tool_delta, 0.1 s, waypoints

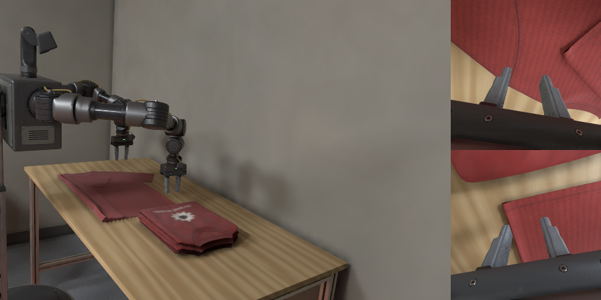R -186 572 1660, 0 100 0, -79 0 -61, 42. L -522 557 2076, 0 100 0, -79 0 -61, 42. Base. Camera 665, 2 22 98, 100 -10 0

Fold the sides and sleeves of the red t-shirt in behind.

R500500501 L500500501 B500500500
